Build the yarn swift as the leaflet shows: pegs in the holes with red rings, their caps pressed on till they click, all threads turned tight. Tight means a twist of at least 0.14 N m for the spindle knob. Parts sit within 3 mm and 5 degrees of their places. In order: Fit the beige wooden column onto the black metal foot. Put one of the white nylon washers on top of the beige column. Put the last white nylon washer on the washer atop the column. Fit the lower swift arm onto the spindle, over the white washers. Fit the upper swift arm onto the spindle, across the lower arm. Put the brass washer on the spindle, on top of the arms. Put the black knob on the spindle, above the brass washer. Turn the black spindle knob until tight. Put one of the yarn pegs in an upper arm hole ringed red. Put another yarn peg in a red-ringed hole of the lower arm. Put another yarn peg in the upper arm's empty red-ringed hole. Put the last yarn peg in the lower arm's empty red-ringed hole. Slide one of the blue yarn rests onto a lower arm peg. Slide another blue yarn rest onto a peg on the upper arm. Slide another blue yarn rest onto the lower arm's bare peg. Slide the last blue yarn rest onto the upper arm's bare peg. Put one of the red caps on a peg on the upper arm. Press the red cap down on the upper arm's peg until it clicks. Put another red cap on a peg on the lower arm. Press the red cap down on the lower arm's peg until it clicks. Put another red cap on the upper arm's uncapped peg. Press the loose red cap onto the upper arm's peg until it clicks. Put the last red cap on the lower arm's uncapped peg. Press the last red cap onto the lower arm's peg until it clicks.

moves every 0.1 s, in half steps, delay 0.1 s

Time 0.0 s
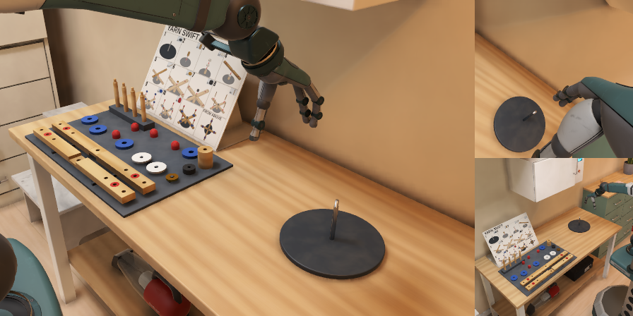C530 R520589432500600500584500554096t515488623i523605624m506606625e425520366

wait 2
Ri501500500
Ri502500500m501500500
Rm502500500
Rm502500500
hold
Ri501500500
hold
Rt500501500i500499500m500499500
R493500516500496500500t500511501i500485501m500488500
R482500541500490500500t500512501i500485501
R473508563500486500500t500515501i500487500m500488500
R468524578500482500500t500513500i500489500m500488500
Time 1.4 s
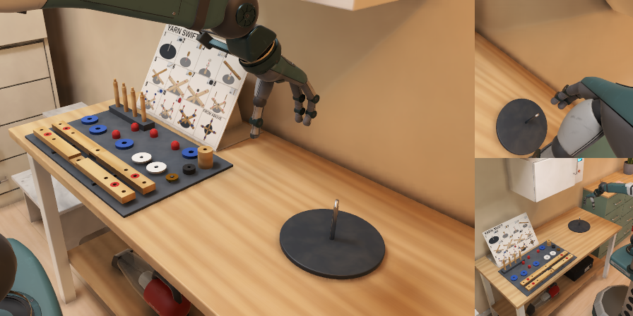C530 R519589436500600500583500556083t515497624i524593626m506597625e425520367

R462534586500480500500t500511500i500495500m500488500
R461540588500480500500t500505500i500495500m500495500
R461540588502482500500t499500500i501500500
R461542588502482500500t500505500i500496500m500498500
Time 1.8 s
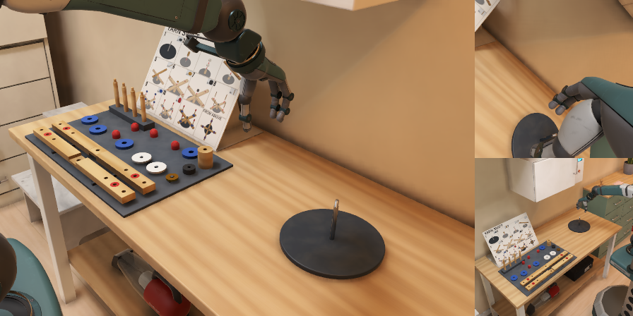C530 R512595453500600499574500568060t515510624i524584625m506584625e429522373

R461544588502482500500t500499500i500499500m500499500
R461546588502482500500t501507500i499496500m500496500
R461548588500484500500t500499500i500501500m500498500
R460548586500484500500i500501500
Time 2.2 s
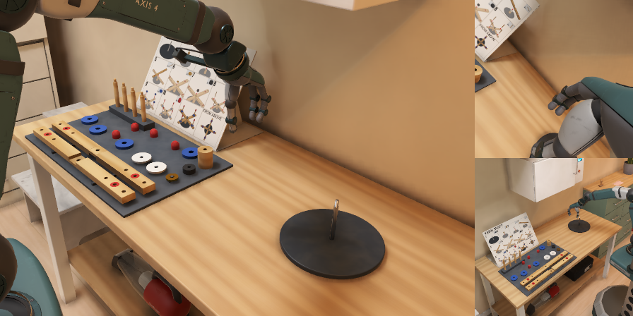C530 R504605471500600500564500577056t515511625i524582625m506584625e434525382

R460548584502486500500t500498500i500501500
R460550584502486500500
R462550584502486500500
R462550584502486500500
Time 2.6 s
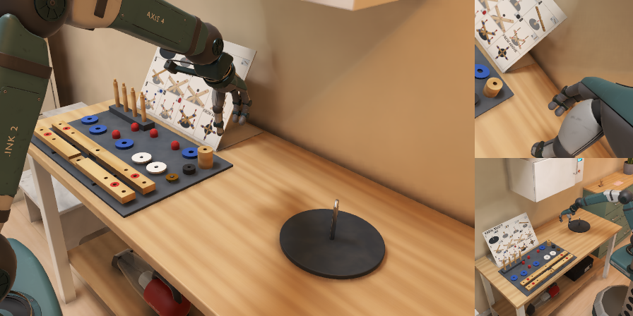C530 R496615489500600499555501584056t515511625i524582625m506582625e438530395

R462550582502488500500
R462550582502488500500
R464550580502488500500
R466550578502490500500
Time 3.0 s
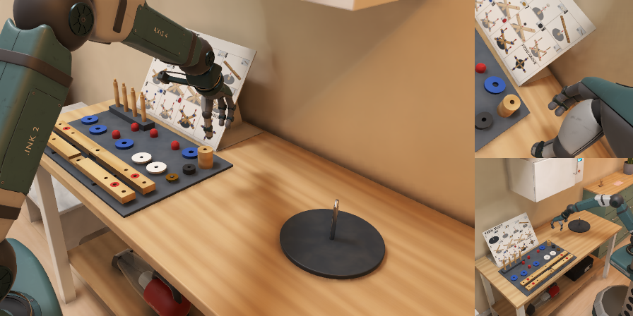C530 R489626507500600500546500589056t515511625i524582625m506582625e441538408

R469548566502492500500
R475546551502494500500
R486532533502496500500
R493514514
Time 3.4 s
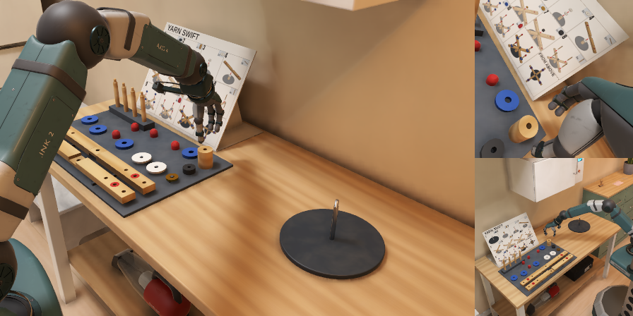C530 R483636520500600500541500591056t515511625i524582625m506582625e442548419

hold
hold
R500502500
R500520498
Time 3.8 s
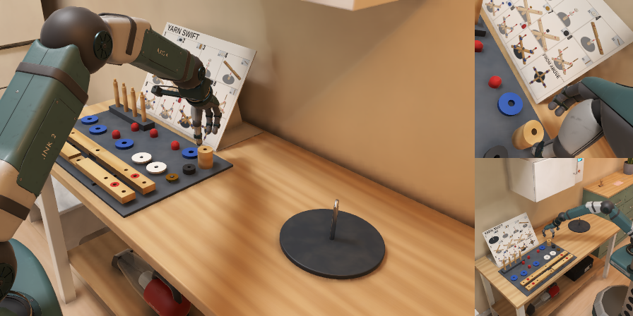C530 R482639523500600500540500592056t515511625i524582625m506582625e442550421

R498538496
R498544496
R498540498
R500532498
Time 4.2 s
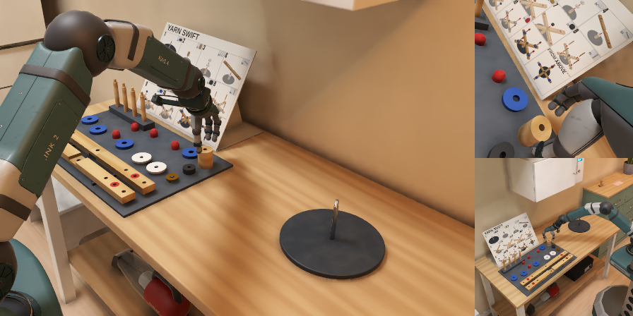C530 R481644522500600500540500592056t515511625i524582625m506582625e442552422

R500526500
R500514500
hold
hold
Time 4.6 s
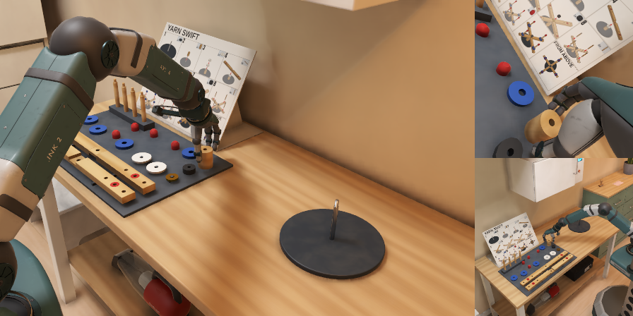C530 R481651522500600500540500592056t515511625i524582625m506582625e443554424

Rt500505500i500495500m500495500
hold
Rt500505500i500495500m500495500
Rt500504500i500495500m500495500
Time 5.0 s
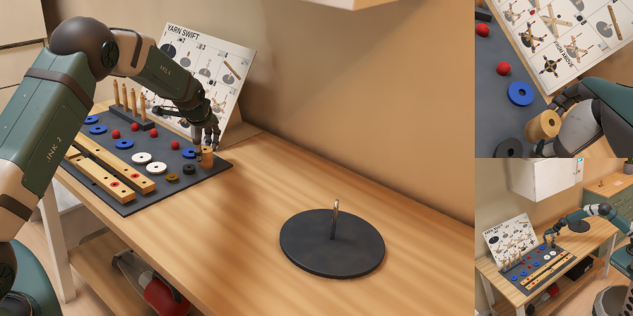C530 R481651522500600500540500592048t515515625i524578625m506578625e443554424

Rt500504500i500495500m500495500
Rt500504500i500495500m500495500
Rt500504500i500495500m500495500
Rt500504500i500495500m500495500
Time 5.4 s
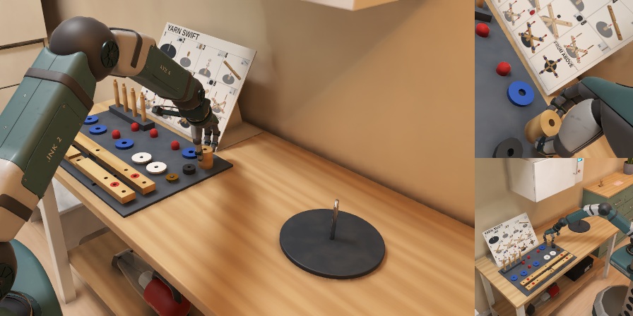C530 R481651522500600500540500592039t515519625i524573625m506573625e443554424

Rt500505500i500495500m500495500
Rt500501500i500499500m500499500
Rt500509498i500496499m500497498
Rt501516496i499493498m500494497
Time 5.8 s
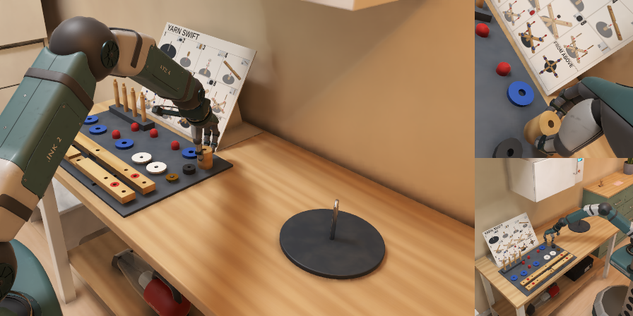C530 R481651522500600500540500592034t515521625i524570626m506569626e443554424

R500498500t501521494i499490497m500491496
R502480498t502519495
R506460494t502519495i498488497m500490497
R517444481500502500500
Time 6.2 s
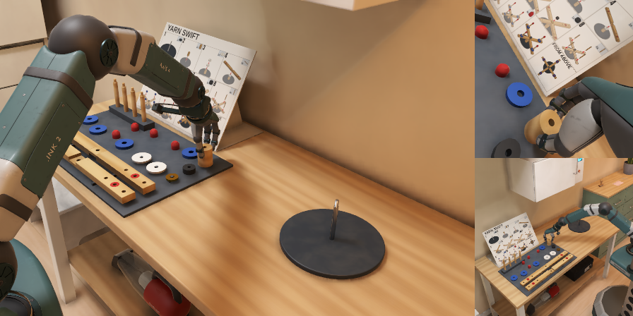C530 R481649522500600500540500592030t515524624i524570625m506568625e443553423

R530436466498506500500
R542430456500510500500
R547428447500512500500m500493498
R549428443498512500500
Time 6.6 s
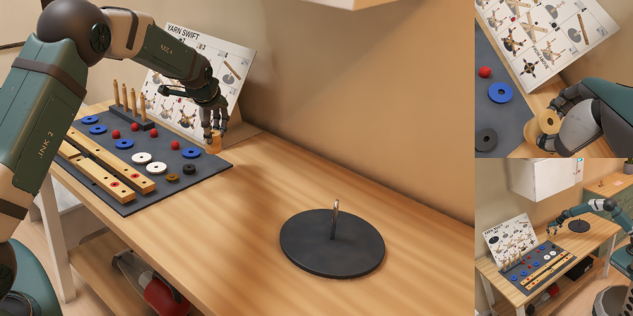C530 R488634514500600501545499589029t515524624i524569625m506566624e443546416

R553428443498512500500
R553430443500512500500
R553430443500512500500
R555430443498512500500
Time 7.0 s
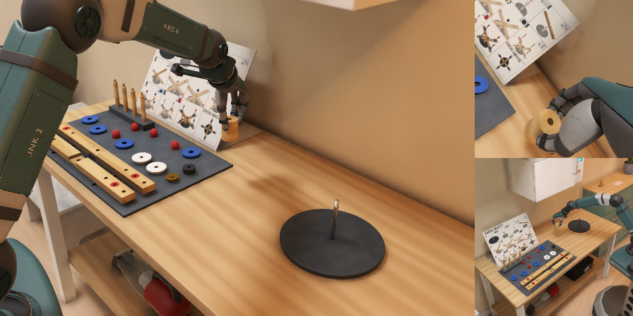C530 R499619502500600501553499585029t515524624i524569625m506566625e443538406

R557434441498514500500
R559438437500514500500
R561444435500516500500
R565452433500516500500
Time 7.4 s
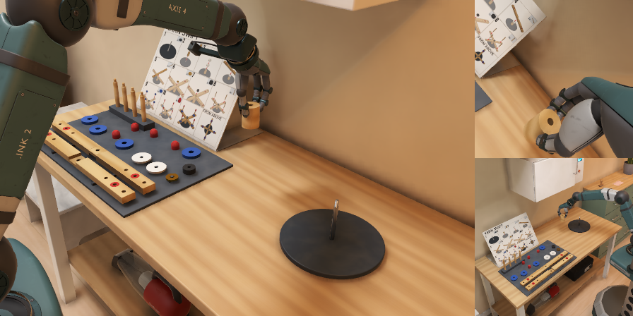C530 R511605489500600500561500579029t515524624i524569625m506566625e443533397

R566458428500516500500
R568468424498518500500
R570478424498518500500
R572488424500518500500
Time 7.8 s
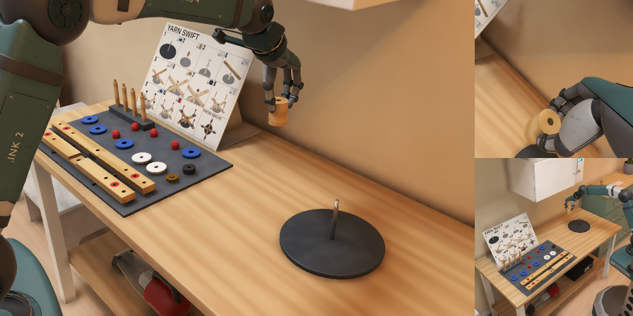C530 R525596474500600500571500570029t515524624i524569625m506566625e445530390

R574494420500518500500
R574498418500518500500
R572504420500518500500
R570512422500518500500t503519495i498488497
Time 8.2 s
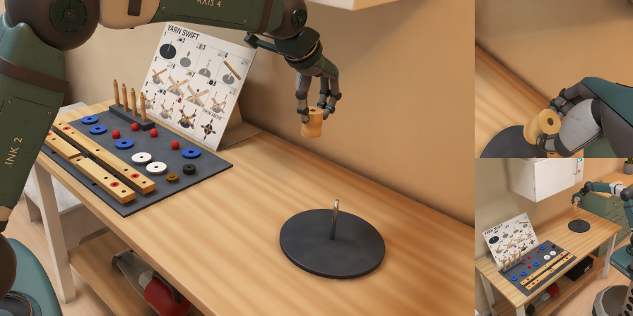C530 R538595460500600500579500561029t515524624i524569625m506566625e448530386

R564524429500516500500
R544552452500510498500
R521576477500504498500
R508578492
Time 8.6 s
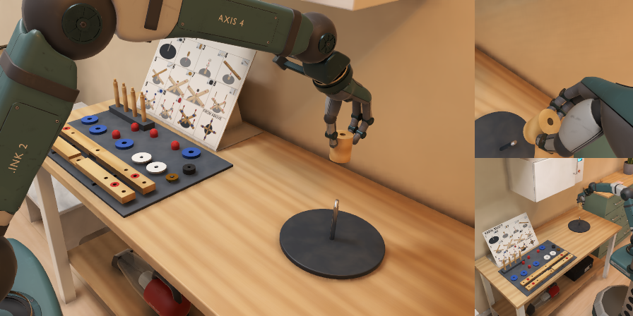C530 R551602446500600500586500552029t516524624i524570625m506566625e453532383

R504564496
R500536498500500500500
hold
hold
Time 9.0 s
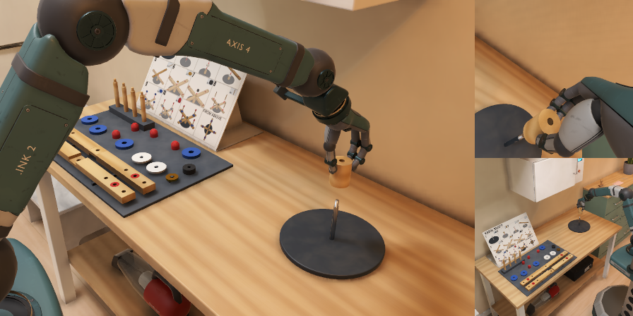C530 R552615445500600500586500551029t516524624i524570625m506566625e456534385

hold
R500518500502502500500
R500536500504504500500
R502542500
R502534500502502500500
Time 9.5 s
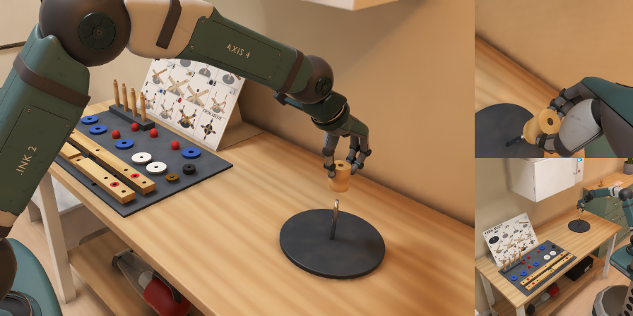C530 R551619445500600501587499550029t516524624i524570625m506566625e457534385

R500524500
R500516500
R500514500
R500516500
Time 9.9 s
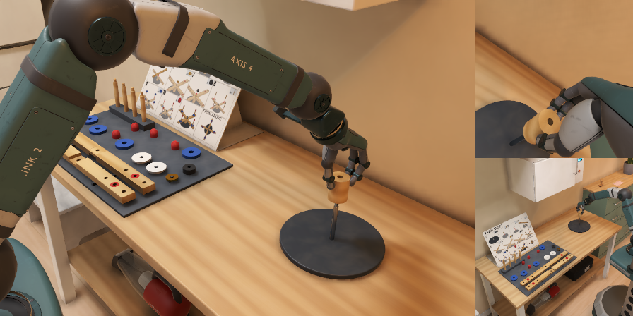C530 R552625445501600502587498549029t516524624i524570625m506566625e459536386

R500516500
R500514500
R498514498
R498512498
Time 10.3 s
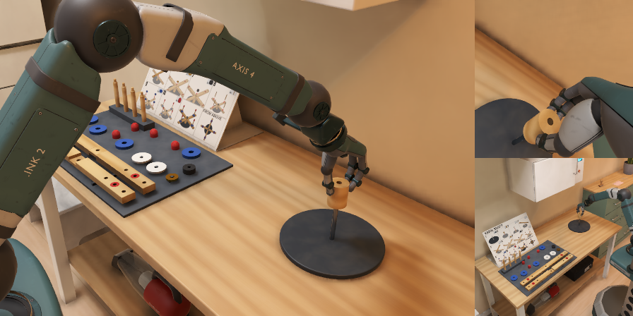C530 R552628445500600502587499549029t516524624i524570625m506566625e460537387

R500508500
hold
hold
R500498500
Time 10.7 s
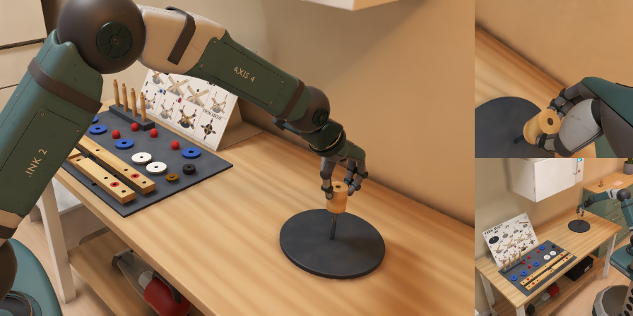C530 R552630445500600502587499549029t516524624i524570625m506566625e461537387

R500502500
R500518500
R500538500i499487497m500494498
R500552500
R500556500
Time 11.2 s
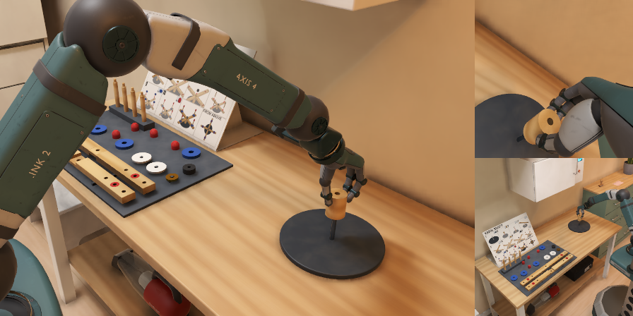C530 R552635445500600502587499549029t516524624i524569625m506566625e462538388

R500556500
R500552500
R498542500
R498530500
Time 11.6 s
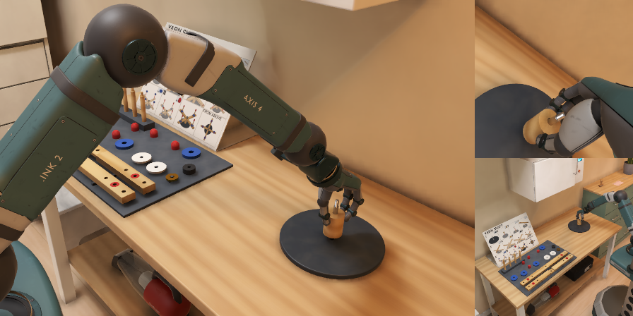C530 R552647445500600502587499549029t515524624i525569625m506566625e466543390

R500516500
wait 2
Rt502514497i498490498m500496499
Rt501505499i499497499m500498499
Rt500499500i500501500m500501500
Rt500497500i500503500m500503500
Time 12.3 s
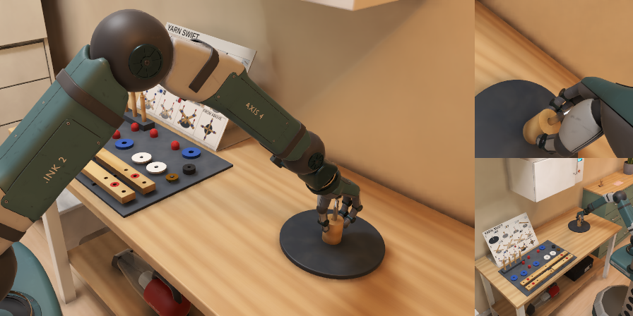C530 R552650445501600502587498549030t515523624i524570626m506567625e468544391

Rt500495500i500505500m500505500
Rt500483500i500517500m500520500
Rt500486500i500515500m500518500
Ri500510500m500512500
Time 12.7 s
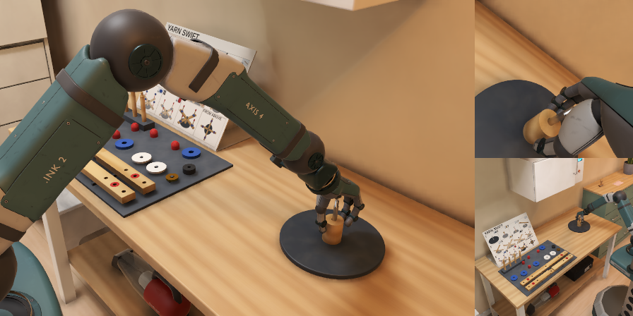C530 R552650445500600502587499549053t515513624i524581626m506580625e468544391

Rt500498500i499502500
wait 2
R500498500
R500494500
R500476500
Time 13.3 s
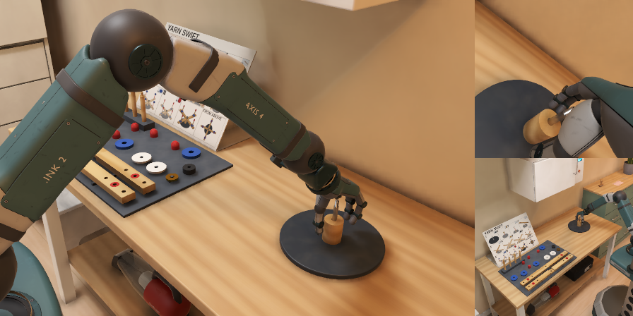C530 R552650445500600502587499549064t515508624i524586626m506586625e468544391

R500454500
R500428500
R500412500
R500400500
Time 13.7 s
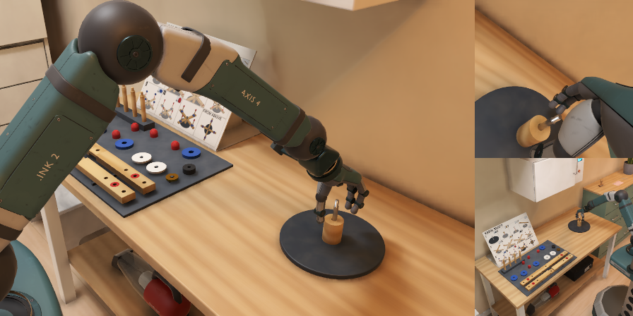C530 R552640445501600502587498549064t515508624i524586626m506586625e464541389

R500396500
R500394504
R499398512498498500500
R500410534498494500500
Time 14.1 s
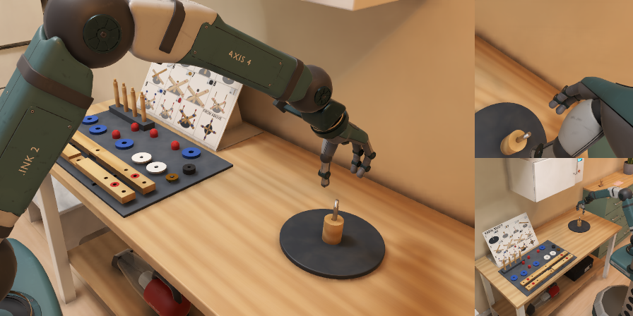C530 R552618446501600502587498549064t515508624i524586626m506586625e457534385

R495428554500490500500
R474460571500486500500
R448486579500484500500
R428498574500482500500
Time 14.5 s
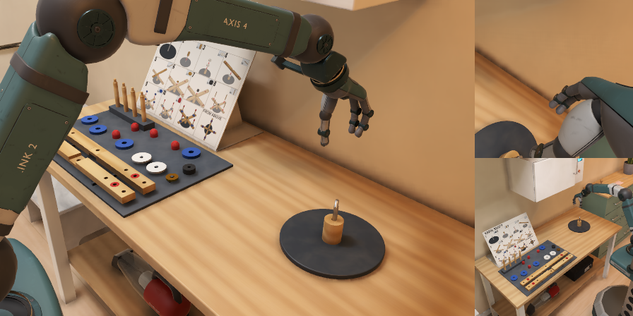C530 R549603456501600502583499555064t515508624i524586626m506586625e455534387

R415502563500482500500
R407502557500482500500
R405506555500482502500
R405512553500482502500
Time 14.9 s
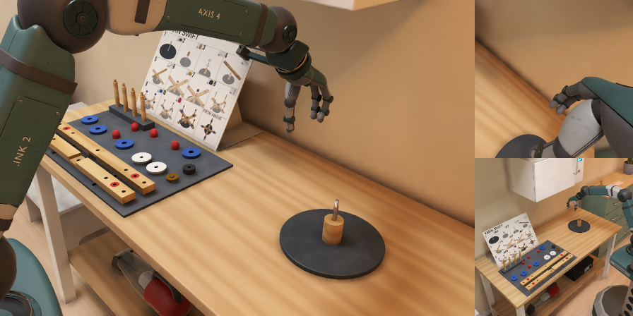C530 R532603470501600501575499566064t515508624i524586626m506586625e448532390

R407518553500480500500
R407524551498480500500
R409530551500480500500
R411536551500482500500
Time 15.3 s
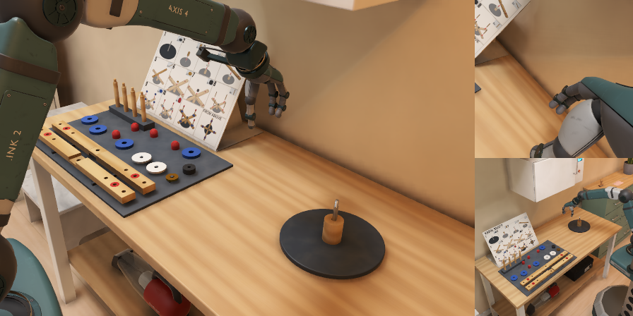C530 R513607481500600501565499576064t515508624i524586626m506586625e442530391

R410540549500482502500
R410544549500482502500
R412544549500482500500
R412546549500482500500
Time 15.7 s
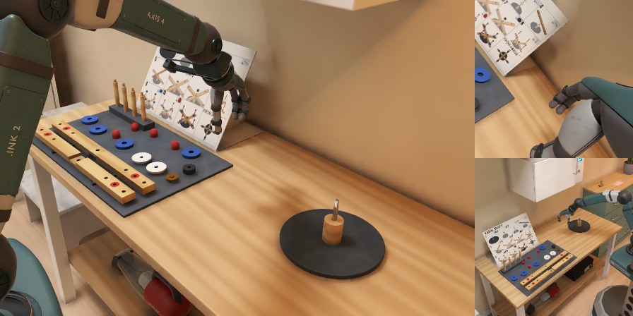C530 R494615491500600501554499584064t515508624i524586626m506586625e438530395

R412548549500482500500
R412548547500482500500
R412546547500482500500
R412544547500482500500
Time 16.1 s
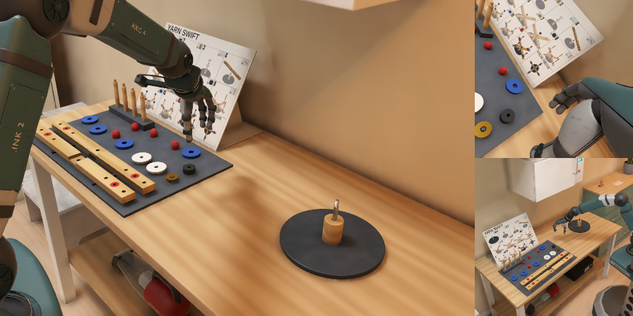C530 R476626501500600500541500591064t515508624i524586626m506586625e435533402

R414546545500482500500
R418550542500484500500
R426552540500486502500
R444556531500490502500
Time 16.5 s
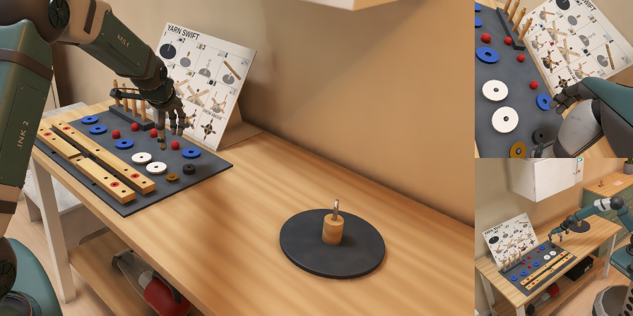C530 R458636510501600500529500596064t515508624i524586626m506586625e431537410

R463554520502494500500
R480534509
R492510500
R498498498500500500500
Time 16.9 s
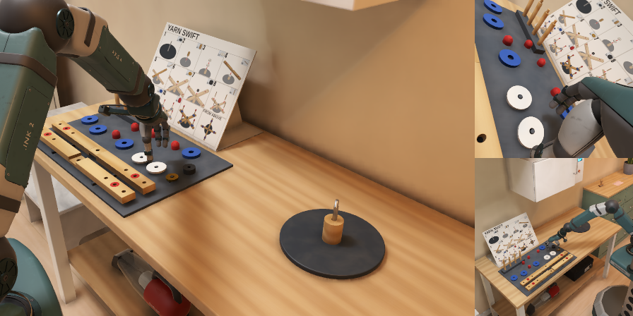C530 R450646515500600500524500597064t515508624i524586626m506586625e430542417

hold
hold
R500520500
R498542502
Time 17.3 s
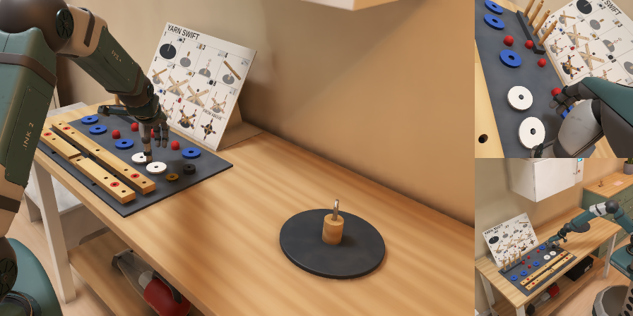C530 R450646515500600500523500597064t515508624i524586626m506586625e430542417

R498550502
R500542500
R500534498
R500526500
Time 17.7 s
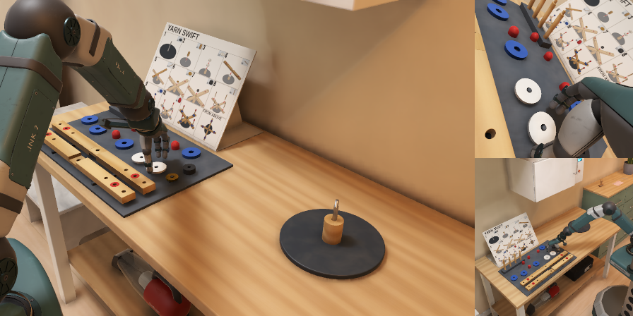C530 R449654515500600500523500597064t515508624i524586626m506586625e430546421

R500516500
hold
Rm501500500
Ri500500499
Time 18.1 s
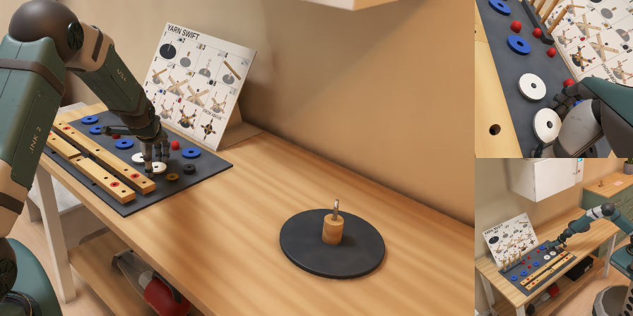C530 R449659515500600500523500597063t515508624i523586626m506586625e431548422

hold
R500500500m500501500
R500496500
Rm500501501
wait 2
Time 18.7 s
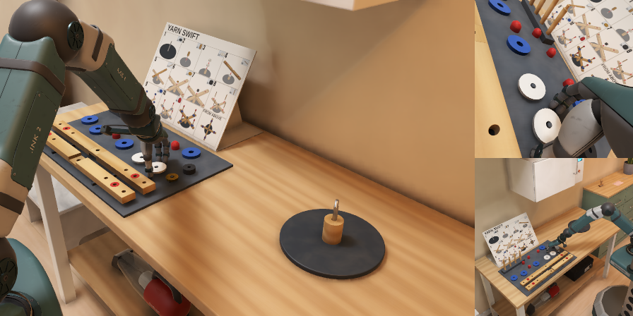C530 R449658515500600500523500597064t515508624i524586625m507587626e431548422

Rt500505500i500494501m500495500
hold
Rt500505500i500494500m500495499
Rt500504500i500495500m500495500
Rt500504500i500495500m500495500
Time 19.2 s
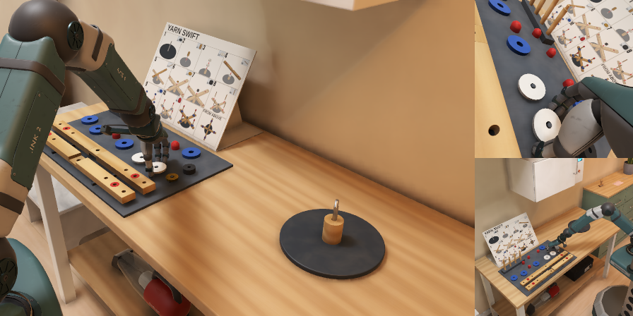C530 R449658515500600500523500597053t515512624i523580625m506582625e431548422

Rt500504500i500495500m500495500
Rt500504500i500495500m500495500
Rt500499500i500500499m500495500
Ri500501500m500495500
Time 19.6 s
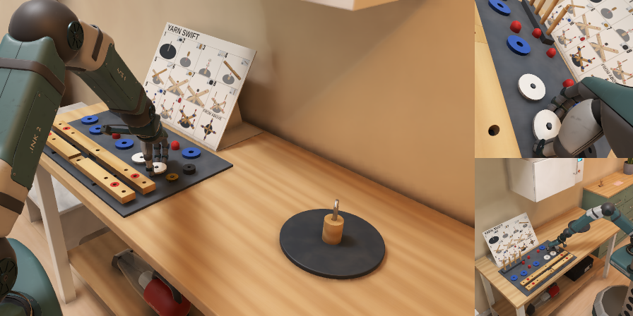C530 R449658515500600500523500597046t515515625i524576626m506576626e431548422

Rt500503500i500498500m500499500
Rt500509499i500495500m500497499
Rt501513498i499492499m500495498
R500490498t501514498m500493498
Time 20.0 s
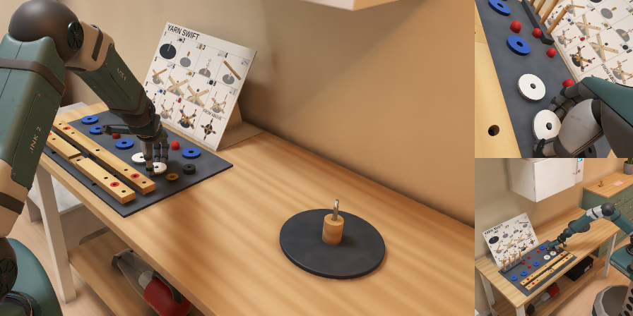C530 R449658515500600500523500597044t515516624i524575626m506575626e431548422

R502470498t501514498i499492499m500492498
R515450489500504500500
R537440474500508500500
R556436461500512500500
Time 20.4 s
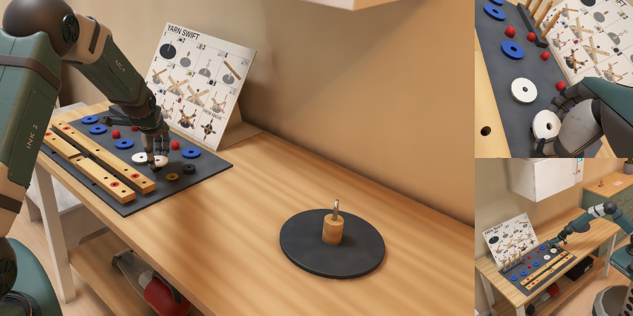C530 R451652514500600500524500597043t515517624i524574626m506574625e431544419

R566438454500514500500
R574438452500516500500
R575438450498516500500
R577438448498516500500
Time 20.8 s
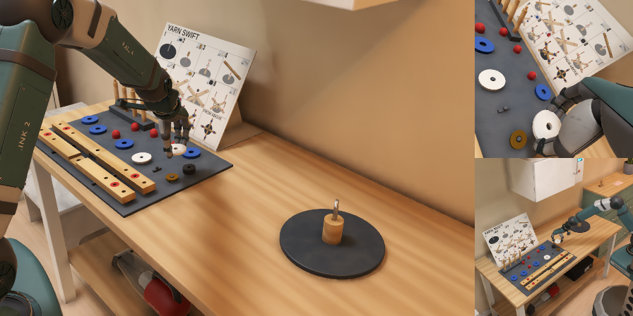C530 R466637504500600501536499593043t515516624i524574626m506574625e433536408

R577440448500516500500
R577440448500516500500
R577438448500516500500
R577438450500518500500
